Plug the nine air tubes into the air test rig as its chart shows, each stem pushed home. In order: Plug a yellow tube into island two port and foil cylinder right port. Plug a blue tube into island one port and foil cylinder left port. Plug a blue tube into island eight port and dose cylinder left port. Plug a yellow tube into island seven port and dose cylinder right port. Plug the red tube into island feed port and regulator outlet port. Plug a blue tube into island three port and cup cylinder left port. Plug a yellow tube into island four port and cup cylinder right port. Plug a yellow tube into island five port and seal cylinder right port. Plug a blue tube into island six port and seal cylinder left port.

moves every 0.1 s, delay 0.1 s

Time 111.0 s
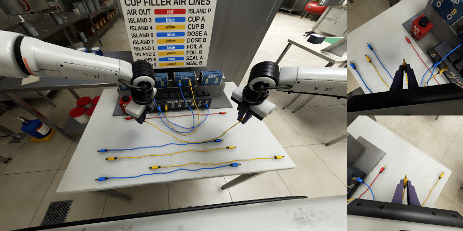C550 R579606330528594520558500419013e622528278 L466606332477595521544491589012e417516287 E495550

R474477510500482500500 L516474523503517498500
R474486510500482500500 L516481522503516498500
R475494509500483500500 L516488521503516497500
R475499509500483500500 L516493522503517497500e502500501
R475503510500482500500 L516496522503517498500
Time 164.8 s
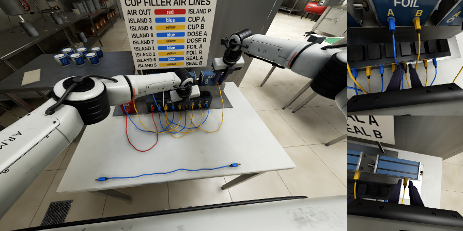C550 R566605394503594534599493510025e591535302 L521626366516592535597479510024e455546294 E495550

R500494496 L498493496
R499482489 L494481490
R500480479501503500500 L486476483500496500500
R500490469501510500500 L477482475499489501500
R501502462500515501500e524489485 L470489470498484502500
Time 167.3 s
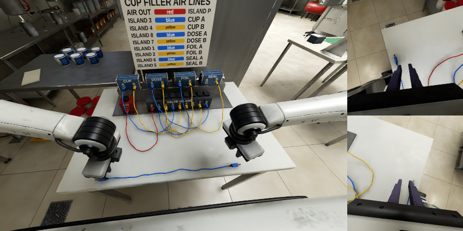C550 R568622293534594508524500403025e617539285 L437622279467595501500499600024e390529273 E495550

R499506480500509501500 L483505481498490502500
R500504488500506500500 L490503488499494501500
hold
hold
L500500501
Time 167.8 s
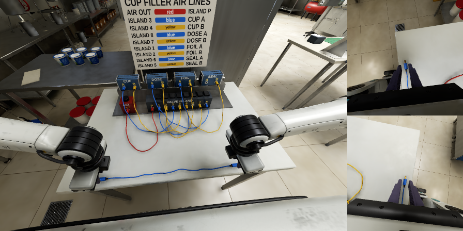C550 R568624287534594505515500401025e617541285 L431624273466594497490500599024e385531269 E495550

hold
hold
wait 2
R500509500 L500509500
R500518500500501500500 L500518500499499500500
R500520500 L500520500499498500500
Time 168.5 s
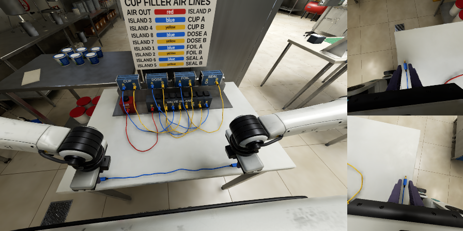C550 R567626288534594505514500401025e616543286 L431626273466594496490500599024e386533270 E495550

R501518499 L500518500e504508505
R500515499 L500515500e505505505
R500511500 L500511500e504506503
R500506500 L500506500
L500502500
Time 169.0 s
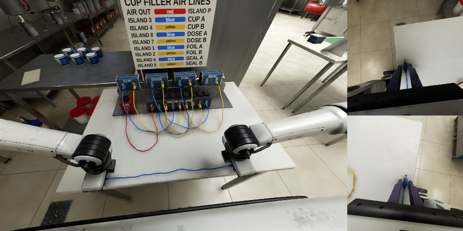C550 R568634287534594505514500401025e615546286 L431634273466594495488501599024e388536272 E495550

hold
R500500500500500501476 L500500500500500500476
hold
hold
hold
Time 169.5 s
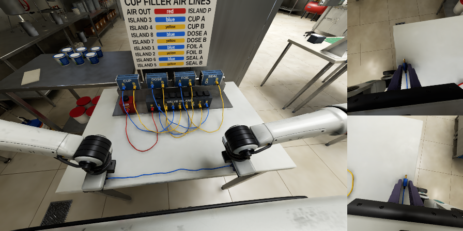C550 R568634287533594505514500401013e616546286 L431634273466594495488501599012e388536272 E495550

hold
hold
R498489502500497499500e498490504 L502489502501504500500
R496478506500493499500e498485504 L506478506502508499500
R496474514499488500500 L516474513502512498500
R497474522499485500500 L525474519503515498500
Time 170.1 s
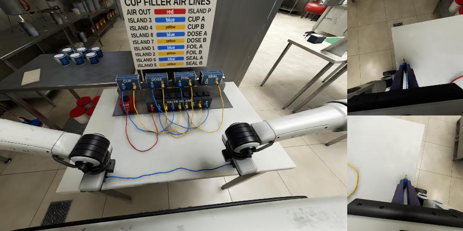C550 R566628289533594508522500402013e616541286 L434629275467594500497499600012e389532273 E495550

R497476525500486500500 L529475521503515498500
R497479523501487500500 L528479519502513498500
R498483517500490500500 L521484515502510498500
R499489511500494500500 L514489510502507498500
R499495505500497500500 L507495505
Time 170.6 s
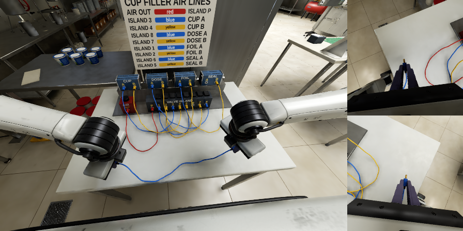C550 R565617301530594514544500410013e617535285 L447617285472595512521494598012e396525278 E495550

R499498502 L502499502500501500500
hold
hold
R501491510500495500500 L510491508501504499500
R502481521500490500500 L521480516502509498500
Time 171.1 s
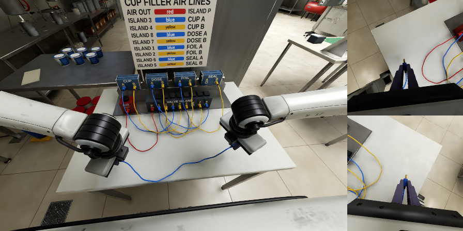C550 R565615302530594515547499411013e618534285 L449616286473595513523493597012e397524279 E495550

R504474528500488500500 L528473522502513498500
R504470533501486500500 L532470526503515498500e517480505
R502470537501484500500 L536472529503516497500
R501474539500484499500e500487498 L539476530503517497500
R500480540500484499500 L541482531504516497500
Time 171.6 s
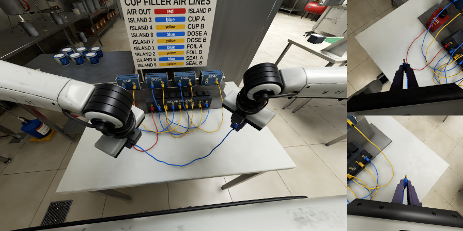C550 R566600320525594523568500427013e620527281 L466600301482595524548487587012e407515283 E495550

R499485539501484500500 L543488531504516497500
R498490537501484500500 L545496531504516497500
R497494535501485500500 L545501531504515497500
R496497535500486500500 L545505531503515497500
R496498536500486500500 L545507531503515497500
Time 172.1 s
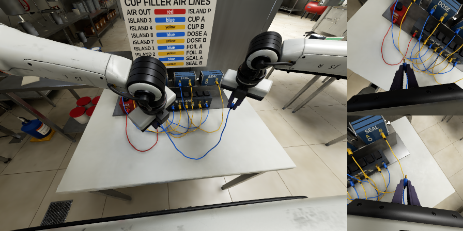C550 R565594341517594529587500450013e617526284 L491597318495594533571480568012e423518290 E495550

R496499536501485500500 L545507531504515497500e529510509
R496500535501485500500 L545507531504514497500e527509507
R495501534501486500500 L544509530503514497500
R493502535501486500500 L542512531504515497500
R491504536501485500500e484500513 L538519533504516496500
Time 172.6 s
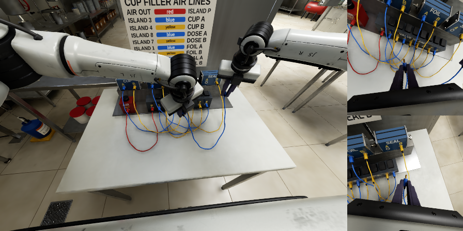C550 R562594361509594532597499476013e611527289 L516601335509592537586474544012e439525294 E495550

R488507536501485500500 L532526533504516496500
R485511534501485500500 L524533533504515497500
R483514530501486500500 L518537532504514497500
R485514526501488500500 L512535528503512497500
R487513521500491500500 L507530523502509498500
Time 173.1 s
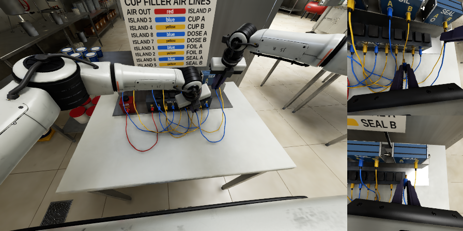C550 R555599379499594533600499503013e600531297 L530617353525589538593467516012e449541295 E495550

R491512517500495500500 L503522518502505499500
R496511514 L500515514
R499506508501500500500 L498508508
L499503502
hold
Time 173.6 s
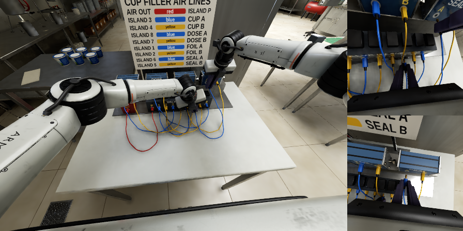C550 R551605386497594533599500510013e594534301 L532626360529588538593466509012e452547294 E495550

hold
hold
hold
hold
R499500503 L500500504
R499500507 L499501508
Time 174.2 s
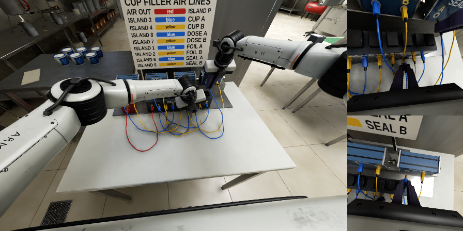C550 R551604387497594534600500510013e593534301 L532626361528588538594466509012e453548294 E495550

R499500510 L499501510
R499500511 L499500511500500500500
R499500511 L499499511
R499500512 L499500512
R499500513 L499500514
